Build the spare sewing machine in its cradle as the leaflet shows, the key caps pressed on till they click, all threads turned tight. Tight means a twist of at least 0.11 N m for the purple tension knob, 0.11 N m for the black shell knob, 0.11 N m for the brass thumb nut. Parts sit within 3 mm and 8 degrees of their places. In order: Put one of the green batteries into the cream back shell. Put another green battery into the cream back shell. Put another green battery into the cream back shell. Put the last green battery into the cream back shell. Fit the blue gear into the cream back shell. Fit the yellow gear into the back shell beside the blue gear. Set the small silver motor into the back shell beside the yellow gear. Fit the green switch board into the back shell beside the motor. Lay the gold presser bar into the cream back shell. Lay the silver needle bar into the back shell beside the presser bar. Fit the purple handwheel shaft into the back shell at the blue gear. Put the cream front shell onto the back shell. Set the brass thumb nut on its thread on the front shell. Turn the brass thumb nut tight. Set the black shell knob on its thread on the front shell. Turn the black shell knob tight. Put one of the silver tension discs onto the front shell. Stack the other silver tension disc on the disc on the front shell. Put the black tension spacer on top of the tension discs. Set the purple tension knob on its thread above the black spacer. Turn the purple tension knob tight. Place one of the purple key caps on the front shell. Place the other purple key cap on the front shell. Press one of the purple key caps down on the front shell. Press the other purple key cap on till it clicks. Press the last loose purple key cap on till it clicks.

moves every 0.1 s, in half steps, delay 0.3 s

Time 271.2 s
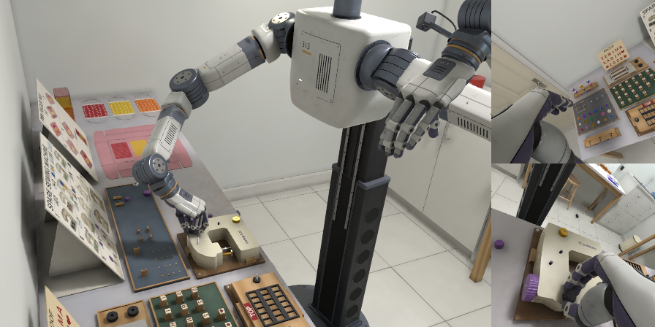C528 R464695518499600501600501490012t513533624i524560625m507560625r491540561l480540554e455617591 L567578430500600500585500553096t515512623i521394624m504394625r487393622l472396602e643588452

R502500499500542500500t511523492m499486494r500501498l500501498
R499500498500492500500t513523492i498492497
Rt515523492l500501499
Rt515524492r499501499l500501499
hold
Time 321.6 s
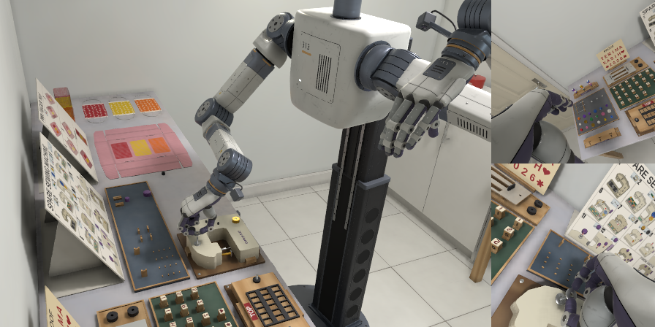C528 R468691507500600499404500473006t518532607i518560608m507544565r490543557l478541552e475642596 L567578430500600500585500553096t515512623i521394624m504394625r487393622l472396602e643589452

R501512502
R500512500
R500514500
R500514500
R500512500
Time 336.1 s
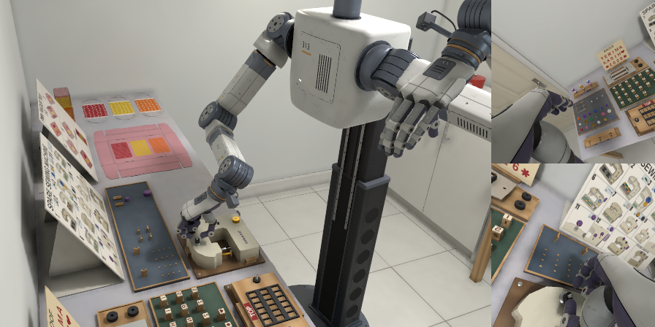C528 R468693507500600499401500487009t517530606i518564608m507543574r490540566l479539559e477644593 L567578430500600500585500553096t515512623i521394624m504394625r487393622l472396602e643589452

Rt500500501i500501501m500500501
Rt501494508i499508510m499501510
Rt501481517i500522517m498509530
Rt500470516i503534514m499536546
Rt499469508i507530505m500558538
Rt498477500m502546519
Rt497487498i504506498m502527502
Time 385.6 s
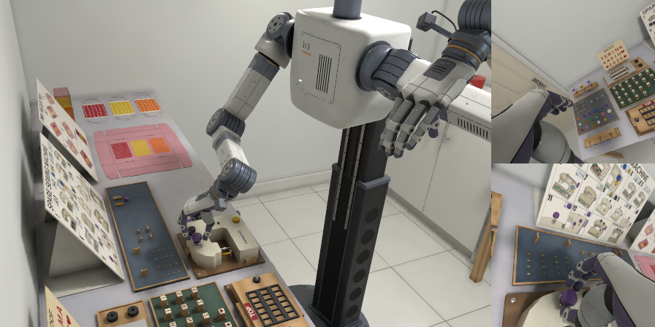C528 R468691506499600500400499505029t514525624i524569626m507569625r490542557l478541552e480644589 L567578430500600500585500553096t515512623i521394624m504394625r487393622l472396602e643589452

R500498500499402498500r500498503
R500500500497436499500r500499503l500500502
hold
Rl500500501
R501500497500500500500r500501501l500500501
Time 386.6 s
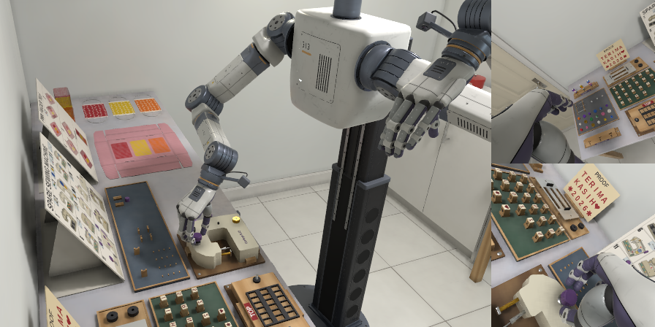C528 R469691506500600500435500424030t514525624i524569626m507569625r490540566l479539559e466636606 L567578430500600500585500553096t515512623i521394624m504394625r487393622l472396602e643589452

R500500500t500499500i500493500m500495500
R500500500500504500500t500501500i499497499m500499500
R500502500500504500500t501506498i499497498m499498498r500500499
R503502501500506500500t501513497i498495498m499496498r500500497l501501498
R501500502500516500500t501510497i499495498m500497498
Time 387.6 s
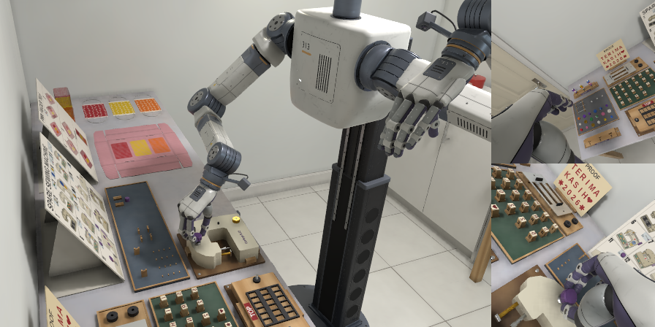C528 R469691506500600500423500437018t514529624i524562625m506563625r490540562l479540557e470640603 L567578430500600500585500553096t515512623i521394624m504394625r487393622l472396602e643589452

R500500500501600502500m500495498r500501497l500501498e564522415
R500500500500600500500t503512497i499493498l500501498
R501500502500580500500t503513497m500494498l500501498
R503500501503542501500r499501498l500501498
hold
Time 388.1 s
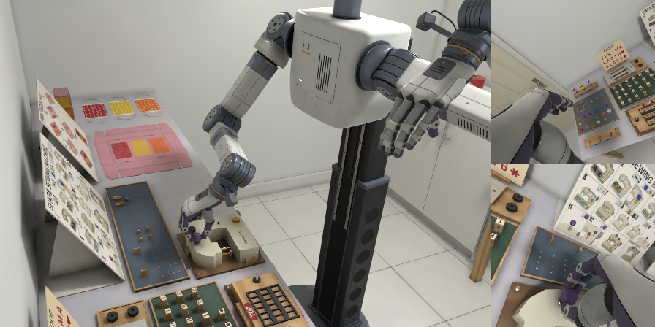C528 R469691506500600500401500512018t514529624i524562625m506563625r490541558l479540553e485646584 L567578430500600500585500553096t515512623i521394624m504394625r487393622l472396602e643589452

R501500502500502500500t504512497i498493498r500501499
hold
Rm499493497r500502499
Rt503509498i498494499m499495498r500501500
R500500500500498500500t501503499i500498499m500498499
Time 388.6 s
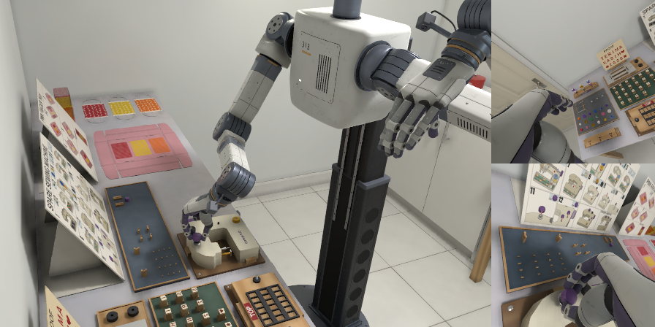C528 R469691506500600500408500539018t514530624i525562626m507563625r490542556l478542551e489647580 L566578430500600500585500553096t515512623i521394624m504394625r487393622l472396602e643589452

R500500500500496500500t500499500i500501500m501501500r500499500
R500500500500492500500t500497500i500503500m501503500r500499500
R500500500500486500500t500495500i500505500m500505500
R500500500500470500500t501494500i499507500m500506500r500499504l500499504
R500500500500450500500t501497500m500504500l500499503e463496542
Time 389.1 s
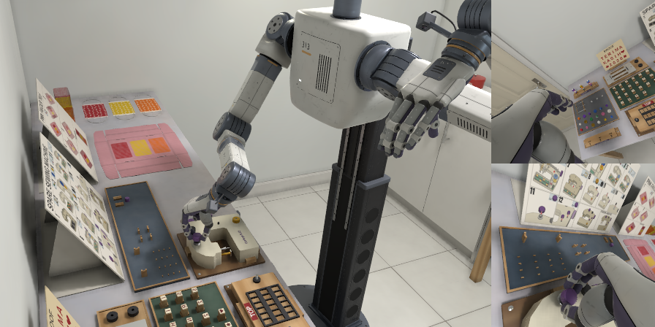C528 R469691506500600500407500538020t514528624i525563626m507564626r490542556l478542551e489647580 L566578430500600500585500553096t515512623i521394624m504394625r487393622l472396602e643589452

R498500501500422500500t501500500i499502500m500501500r500499507l501498506
R498500501500398500500l500499503
R499500503500384500500r500499504l500500503e422466594
R501498502499380498500l500500502
R500498500501380497500r500500502
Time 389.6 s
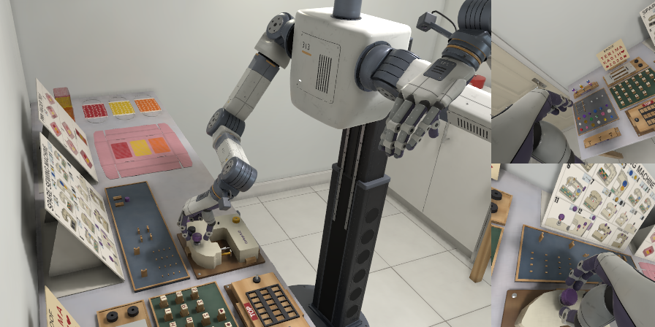C528 R469691506499600500400499496031t515524624i524570626m507570625r490540562l479540556e479645592 L567578430500600500585500553096t515512623i521394624m504394625r487393622l472396602e643589452

R502498499499382498500e428430562
R500500500499384498500l501500501
R500500500499388498500
R497498499499404498500
R497496499499418498500
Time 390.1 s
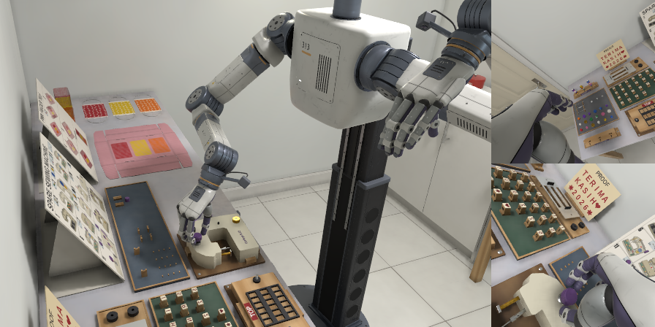C528 R469691507499600501451501413030t515524624i524570626m507570625r490540566l478539559e461630609 L567578430500600500585500553096t515512623i521394624m504394625r487393622l472396602e643589452

R497498499499426498500
R496498497499430498500
R496498497499432498500
R498498496499430498500
R501498497499426498500e517522462
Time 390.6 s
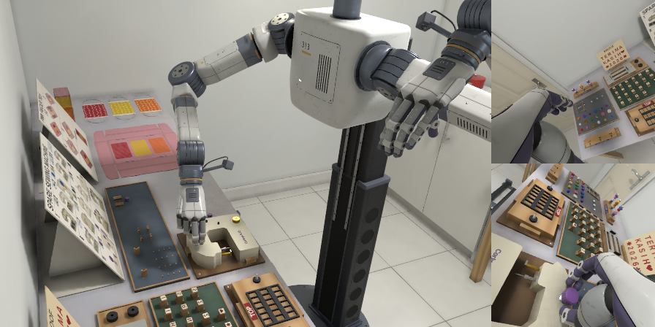C528 R469691507499600501525501403030t515524624i524570626m507570625r490540566l479540559e451614605 L566578430500600500585500553096t515512623i521394624m504394625r487393622l472396602e643589452

R502500499499410498500
R502500499500394500500
R502500499500382500500
R501500497500380500500
R501500497502380499500
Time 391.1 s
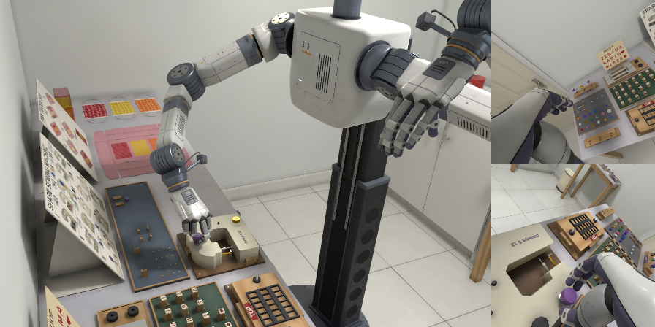C528 R468691507500600500580501440030t515524624i524570626m507570625r490540566l479540559e455617592 L566578430500600500585500553096t515512623i521394624m504394625r487393622l472396602e643589452

R500498500501380502500
R500498500501380502500e560474390
R498498501501388502500
R496498500503426501500
hold
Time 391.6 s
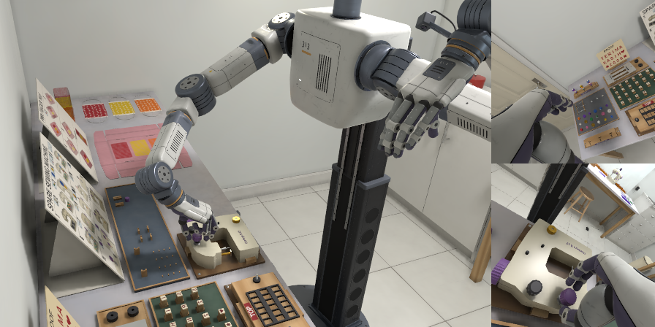C528 R469691506500600499593500538030t515524624i524570626m507570625r490540566l479540559e467613564 L566578430500600500585500553096t515512623i521394624m504394625r487393622l472396602e643589452

R496500500502494504500
hold
hold
R500502500t500505500i500493500m500495500
R499504498500502500500
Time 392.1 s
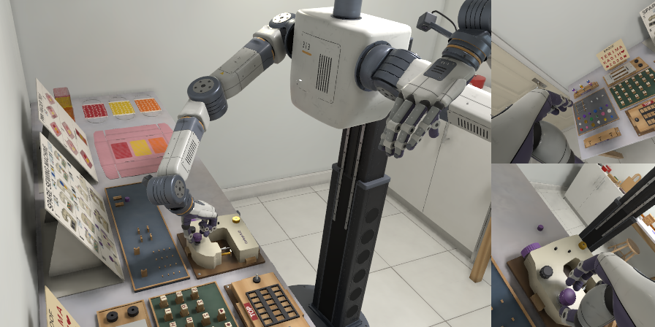C528 R469691506500600500569500573030t515524624i524570626m507570625r490540566l479540559e472612556 L566578430500600500585500553096t515512623i521394624m504394625r487393622l472396602e643589452

Ri500493500m500494500
R498500501500504500500t500501500i500498499m500494500
Ri500497499m500499500
Rt501509498i499493498m499497498r500500499l500500499
R499500498500502500500t502517495i499490497m499493496r500500497l500500497
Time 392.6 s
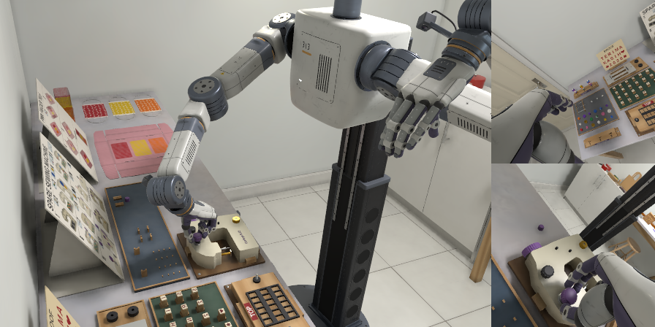C528 R469691506500600501569500572021t515528624i524564626m507564626r490540566l479540559e472612556 L567578430500600500585500553096t515512623i521394624m504394625r487393622l472396602e643589452

R499500498500504500500t502520494i498489497m499491496
R500500500500506500500t503519494r500500497l500500497
R500500500498510501500t503519494i498488496m500490496r500500497
R500500500498522501500t504520493l500501498
R500500500500536500500t504522493i498487496r499500497l501501498
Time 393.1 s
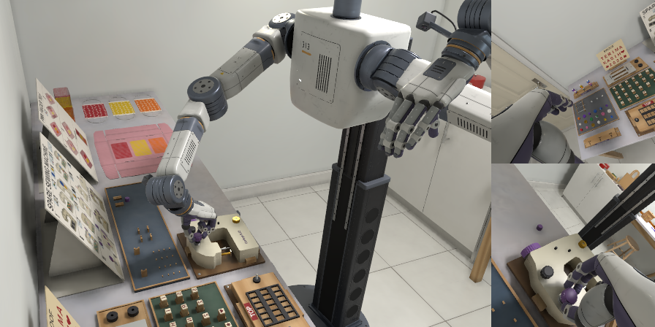C528 R468691506500600501571500570018t514530624i524563626m506563625r491540563l479540557e472612557 L567578430500600500585500553096t515512623i521394624m504394625r487393622l472396602e643589452

R500500500500546500500l500501498
R500500500500550500500t506522493m499489496r500501497l500501498e470504538
R500500500499542498500l500500498
R499500498499530498500
R501500497500522500500t507522492i497489496m499488495r500501499l500501499
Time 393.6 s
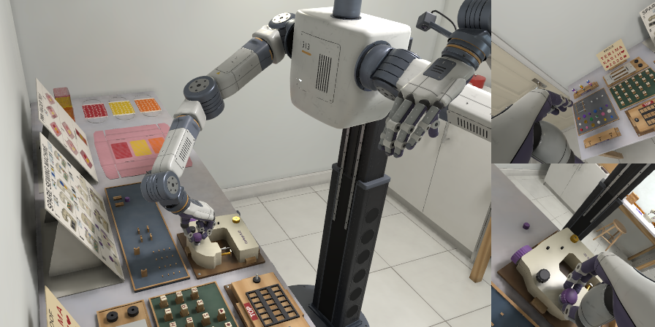C528 R468691507499600500587500549017t512530624i525561626m507563625r490540559l479541553e467613563 L567578430500600500585500553096t515512623i521394624m504394625r487393622l472396602e643589452

R501500497500520500500
R502500499500518500500
R500500500498518501500t508521493r499501499
R500500500498520501500
R500500500500520500500
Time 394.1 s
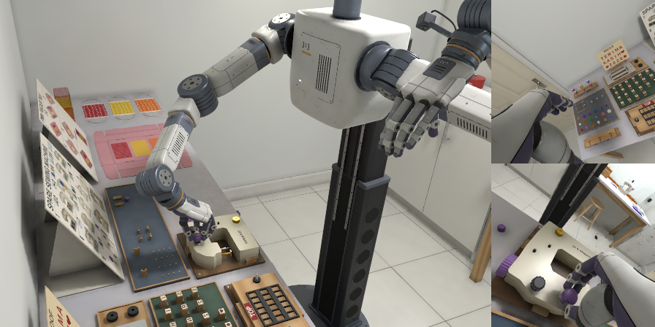C528 R468691506500600501596500527017t512531624i525561625m506564626r490542557l478542551e464614568 L567578430500600500585500553096t515512623i521394624m504394625r487393622l472396602e643589452

R499500498500520500500
R499500498500518500500
R499500498500518500500t508522492r500501499
R499500498500520500500
R499500498500520500500
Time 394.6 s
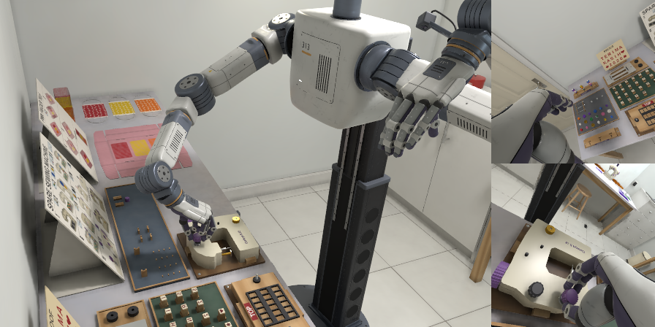C528 R469691507500600500599500511016t513531624i524561625m506564625r490542556l478542551e461616573 L567578430500600500585500553096t515512623i521394624m504394625r487393622l472396602e643589452

R500500500500496500500
hold
hold
hold
hold
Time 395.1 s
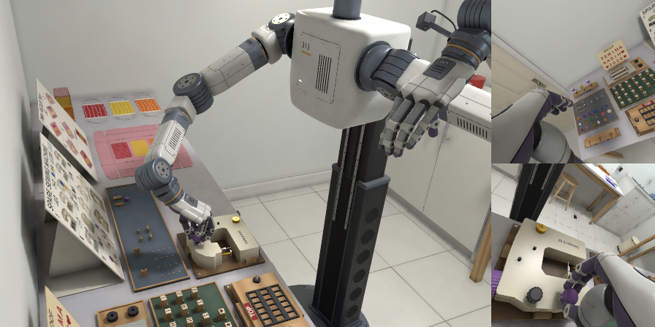C528 R469691507500600500600500504016t514531624i524561625m506564625r490543556l478542551e461616575 L566578430500600500585500553096t515512623i521394624m504394625r487393622l472396602e643589452

R500500500500518500500
R500500500500534500500
R500500500500542500500
R500500500500540500500
R499500498500526500500
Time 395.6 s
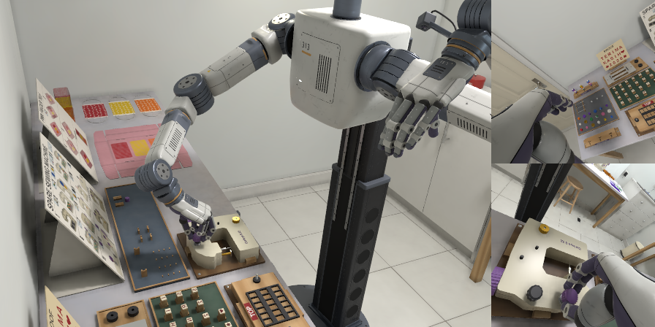C528 R469691507500600501600500498016t515531624i524561625m506564625r490543556l478542551e460617578 L567578430500600500585500553096t515512623i521394624m504394625r487393622l472396602e643589452

hold
R499500498
hold
hold
Rt504511497i498494498m500493497
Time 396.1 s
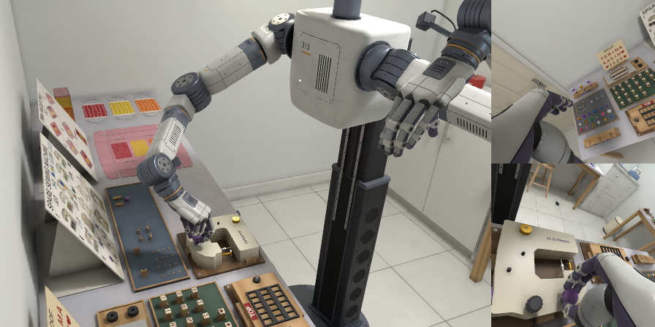C528 R469691507500600501597500476016t514531624i524561625m506564625r490543556l478542551e458618583 L567578430500600500585500553096t515512623i521394624m504394625r487393622l472396602e643589452

Rt500499500i500499500m500499500
Rt500498500i500502500m500502500
Rt501496500i500504500m500504500
Rt501494500i500509500m500506500r500499502l500499501
Rt501495500i499509499r500497503l501498505
Ri499506500m500502500r500499505l500499503
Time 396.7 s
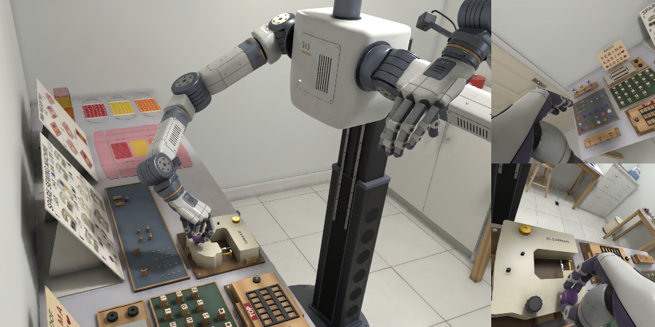C528 R469691506500600501597500476022t514528624i525563626m506566626r490543556l478542551e458618583 L567578430500600500585500553096t515512623i521394624m504394625r487393622l472396602e643589452

Ri499501500r500499503l501498504
Rr500500502l501498503
R500498500r500500502l501499504
R500490500r500500502l500500502
R500478500r500500502l500500502e489484505
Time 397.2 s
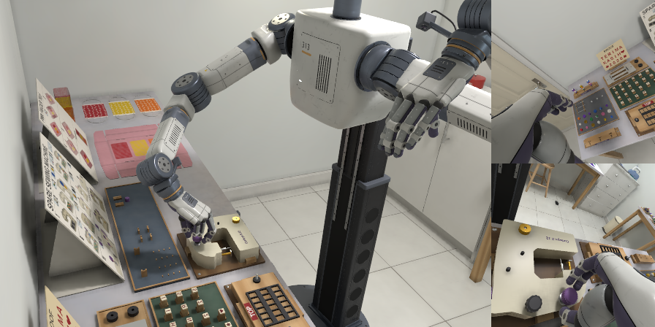C528 R468691506500600501597500476033t514523624i523571625m506571626r490541561l479539556e458618583 L567578430500600500585500553096t515512623i521394624m504394625r487393622l472396602e643589452

R500476500r500500502
R500486500r500500502
Rr500500502
hold
hold
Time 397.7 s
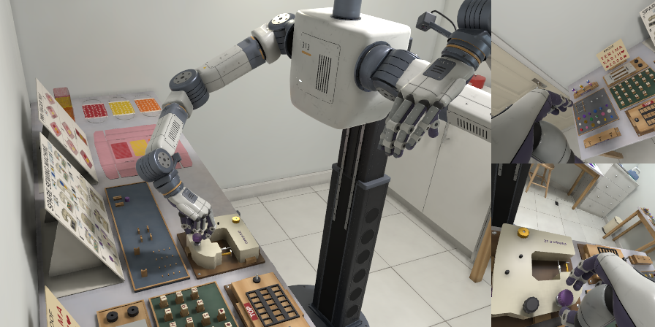C528 R468687506500600501597500476032t514523624i523571625m506571626r490541564l478539559e456616584 L567578430500600500585500553096t515512623i521394624m504394625r487393622l472396602e643589452

R501480511500502500500t501497500i500503500m500503499
R504464525
R503460559498506501500m500502500
R509472592500510500500
R511486618500516500500e475486634
R513504626499516498500e488488639
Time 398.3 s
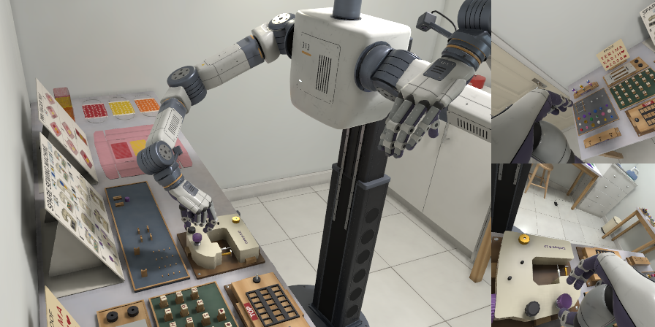C528 R469682511500600500597501474038t515520624i523573625m506573625r490541565l479539559e453614592 L567578430500600500585500553096t515512623i521394624m504394625r487393622l472396602e643589452

R513530622499514498500
R512554611499510498500
R510572594
R509578579502502499500
R505566558
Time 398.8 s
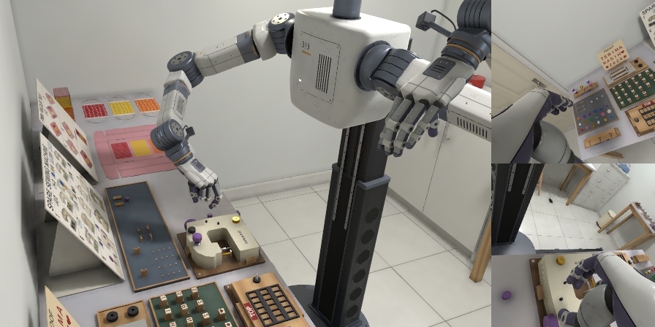C528 R472686541500600500593500463038t515520624i523574625m506573625r490541565l479539559e451613623 L567578430500600500585500553096t515512623i521394624m504394625r487393622l472396602e643589452

R504546538500502500500
R501524520
hold
hold
hold
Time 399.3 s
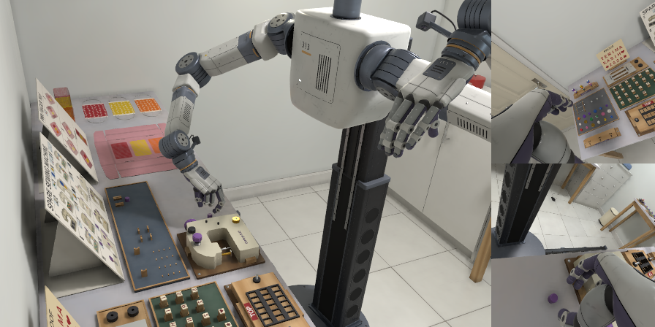C528 R473699554500600500592500461038t515520624i523574625m506573625r490541565l479539559e455617633 L566578430500600500585500553096t515512623i521394624m504394625r487393622l472396602e643589452

hold
R503518505500498500500t500504501i500495500m500495500
R504538512e504510494
R505542511t500504500i500495500m500495500
R503532505t500505500i500495500m500495500
R501518502t500505500i500495500m500495500
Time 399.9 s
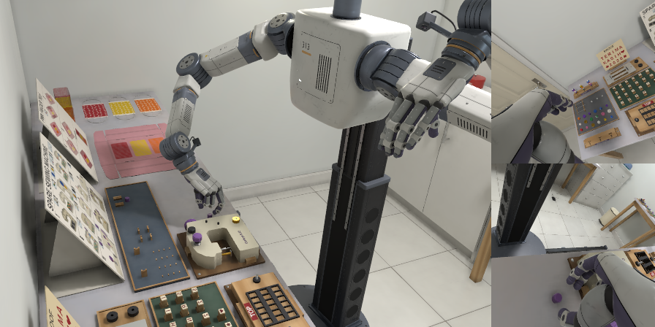C528 R474703555500600500592500462032t515523625i523570625m506569625r490541565l479539559e456618633 L567578430500600500585500553096t515512623i521394624m504394625r487393622l472396602e643589452

Ri500495500m500495500
R500500500500498500500t500505500i500495500m500495500
Rt499505500i500495500m500495500
Rt499505500i500495500m500494500
Rt500505500i500495500m500494500
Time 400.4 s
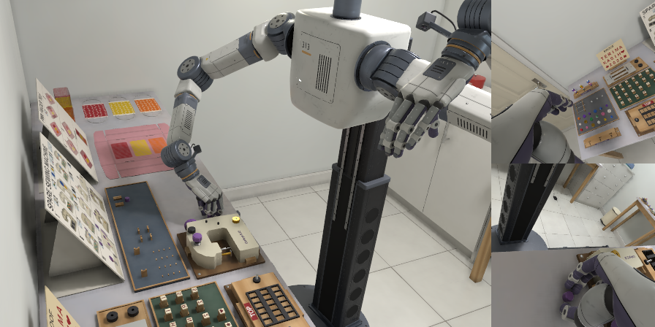C528 R474707556500600500593500462018t516529625i523562625m506562626r490541565l479539559e457620632 L567578430500600500585500553096t515512623i521394624m504394625r487393622l472396602e643589452

Rt500501500i500495500m500499500
Rt500503499i500499500m500498499
Rt501508498i499498499m500496498
Rt501512496i499497498m500494497r500500497l501500497
Rt501511497i499496498
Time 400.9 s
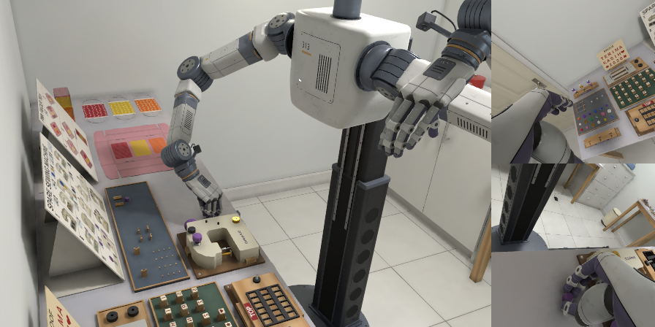C528 R474707556500600500593500463010t515532625i524557626m506558626r490541565l479539559e457620632 L567578430500600500585500553096t515512623i521394624m504394625r487393622l472396602e643589452

Ri499495498r500500497
Rm499494498r500500497l501501497
hold
hold
R500480496r500501497l500500498
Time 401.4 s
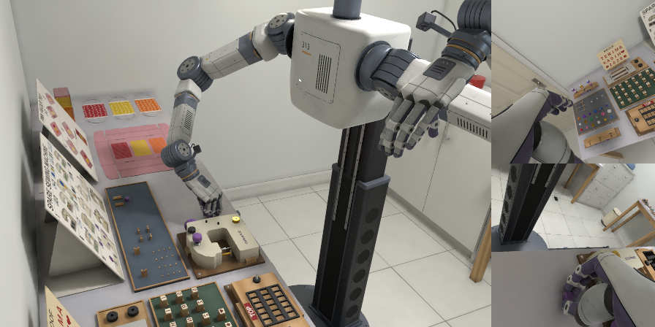C528 R474707556500600500593500463008t515534624i524558625m507557625r490541562l479539556e457620632 L567578430500600500585500553096t515512623i521394624m504394625r487393622l472396602e643589452

R500458491500502500500
R497432477500504500500
R499420462500510500500t500510497r500501498l500501498
R498426440500528500500
R498444427500548500500e487484484
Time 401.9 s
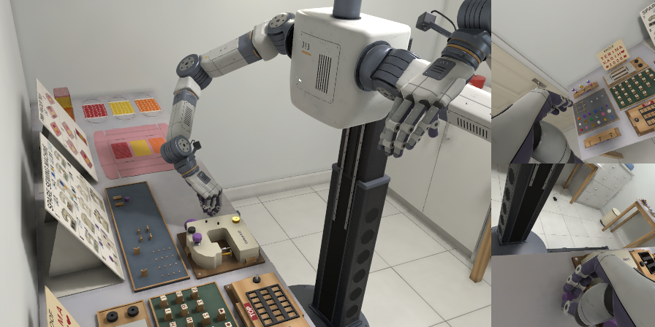C528 R474700554500600500592500461008t515534624i524558625m506556626r490541558l479540553e455617633 L566578430500600500585500553096t515512623i521394624m504394625r487393622l472396602e643589452

R496470423500560500500r499501499l500501499e491494482
R497492429500562500500e496502484
R498510445499546498500t500512496i499494498m500494497
R499518458499528498500t500513496i499493498
R499516476500512500500t500514496m500493497
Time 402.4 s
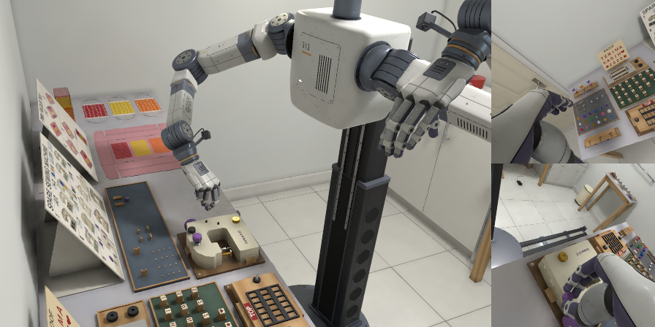C528 R473688537500600500571501429008t515534624i524558625m506556626r490543556l478541551e453614629 L567578430500600500585500553096t515512623i521394624m504394625r487393622l472396602e643589452

R500508491
hold
hold
hold
R500502500
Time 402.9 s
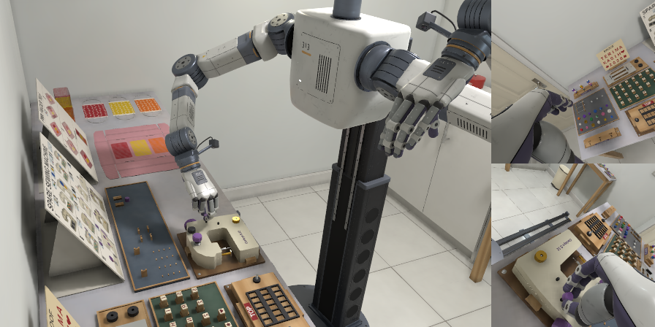C528 R473691532500600500561500421008t515534624i524557625m507557626r490543556l478541551e453616625 L566578430500600500585500553096t515512623i521394624m504394625r487393622l472396602e643589452

R500508500
R500512500
R500512500
R500512500499500498500
R500512500
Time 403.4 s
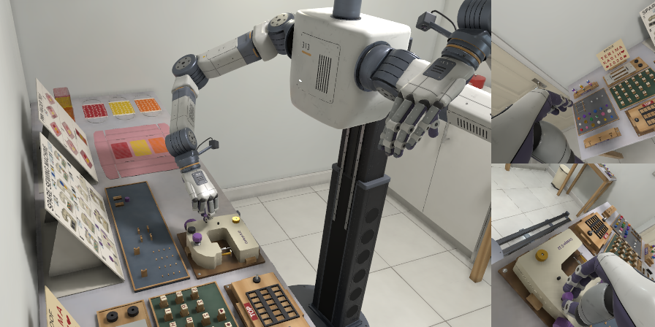C528 R473692532500600500561500421007t515534625i524557625m507557626r490543556l478541551e453617625 L567578430500600500585500553096t515512623i521394624m504394625r487393622l472396602e643589452

R500510500
hold
hold
Rt502516495i498492497m499492496
R500506500t503521492i498490496m499489494
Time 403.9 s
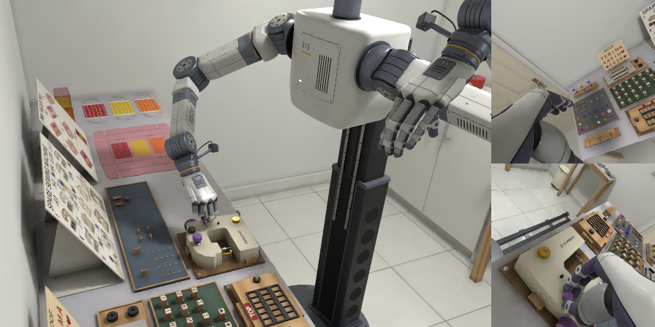C528 R473694532501600500561499421007t515534625i524557625m507557626r490543556l478541551e454618625 L567578430500600500585500553096t515512623i521394624m504394625r487393622l472396602e643589452

R500510500t503522492i498489496
R500512500
R500514500m499490496
R501516502
R501520502
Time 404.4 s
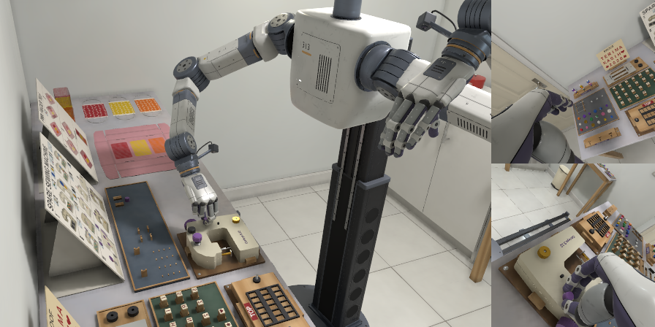C528 R473695532501600500561499421006t515535624i524556625m506556625r490543556l478541551e454618625 L567578430500600500585500553096t515512623i521394624m504394625r487393622l472396602e643589452

hold
hold
R497502499
hold
hold
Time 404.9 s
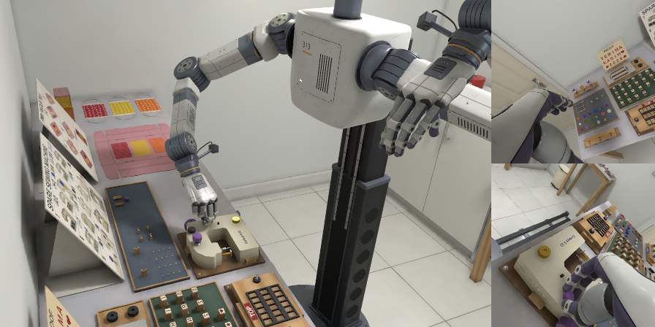C528 R473695532500600500561499421005t515535624i525556625m505555625r490543556l478541551e454618625 L567578430500600500585500553096t515512623i521394624m504394625r487393622l472396602e643589452

R499502498
hold
hold
Rt500511497i498494498m500496498
Rt500501500i500500501m500499500
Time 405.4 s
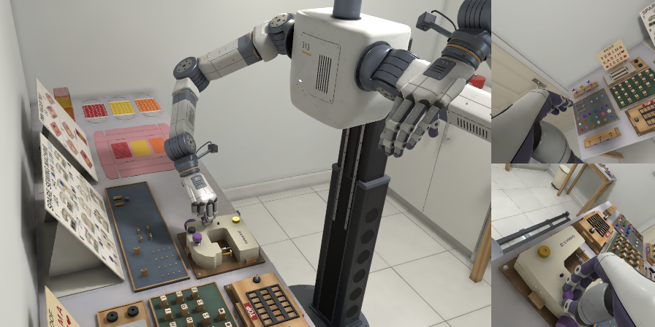C528 R472695532501600500562499421005t516536624i525557626m505554625r490543556l478541551e454618625 L567578430500600500585500553096t515512623i521394624m504394625r487393622l472396602e643589452

Rt500498500i500502500m500502500
Rt500496500i500504500m500504500
R500502500t500494499i500508499m500510500r500499502l500499501
Rt499494499i500508499m501511500r500497503l501498505
Rt499497500i499507499m501507500r500498506l501498505
Rt499500500i499501500m501502500r500499504l501498504
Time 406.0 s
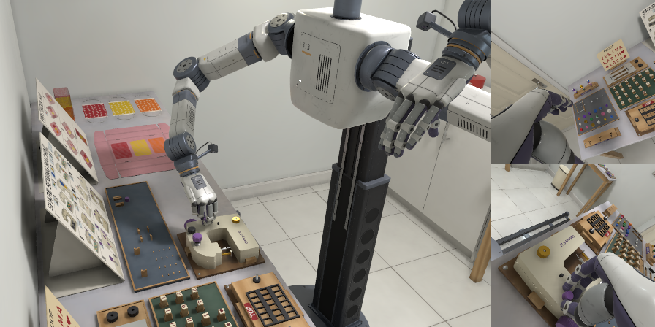C528 R472695531501600500562499421011t516532625i525560626m505557625r490543556l478541551e454618625 L567578430500600500585500553096t515512623i521394624m504394625r487393622l472396602e643589452

Rl500500504
R500498500t500501500r500500502
R499492498i500499500r500500502l500500503
R499484498i500499500r500500502
R500482500r500500502
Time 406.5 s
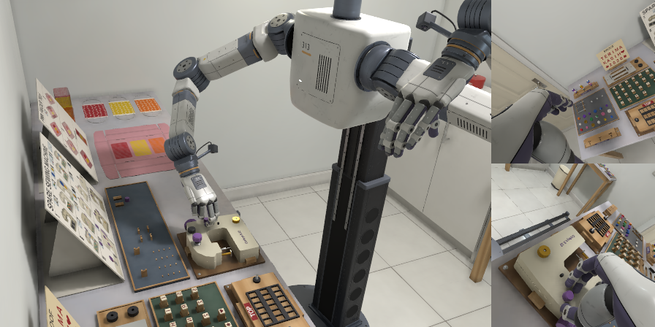C528 R473695532501600500561499421022t515528624i524566625m506565625r490540562l478539557e454618625 L567578430500600500585500553096t515512623i521394624m504394625r487393622l472396602e643589452

Rr500500502
hold
Rr500500501
hold
R500498500t500493500i500507500m500506500
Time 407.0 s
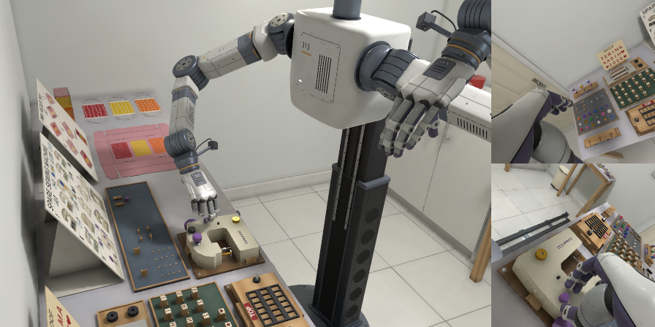C528 R472692531501600500561499421021t515529624i524565625m506565625r490540566l478539560e454617625 L567578430500600500585500553096t515512623i521394624m504394625r487393622l472396602e643589452

R495482503t500492500i500508500m500508500
R485466510i500507500
R458458524
R432460539
R412472552
R402486559500500500500e500474538
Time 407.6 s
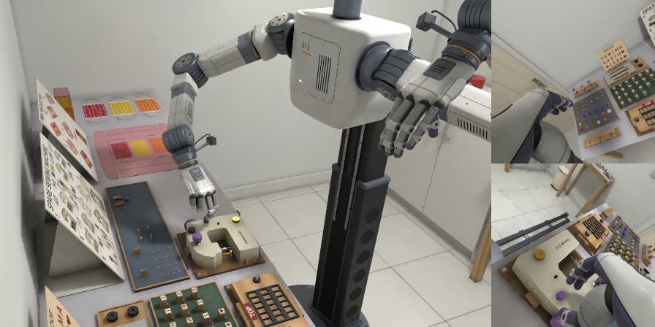C528 R469687533501600500562499421037t515521624i524573625m506573625r490540566l478539560e453614628 L567578430500600500585500553096t515512623i521394624m504394625r487393622l472396602e643589452

R399494561
R398498559
R398500559501500502500
R396502560
R398504559
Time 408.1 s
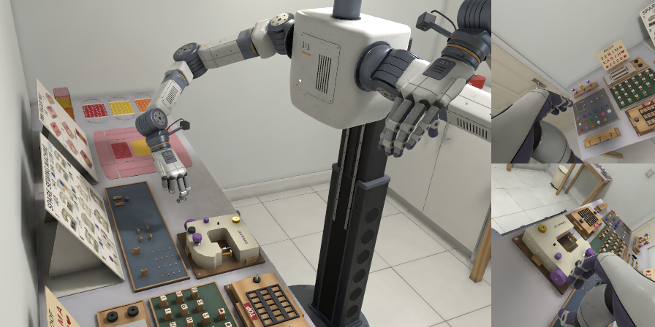C528 R445683547501600499561499421037t515521624i524573625m506573625r490540566l478539560e453609637 L566578430500600500585500553096t515512623i521394624m504394625r487393622l472396602e643589452

R398510559e496496488
R401526557e492502471
R408542554
R419556548
R431560540
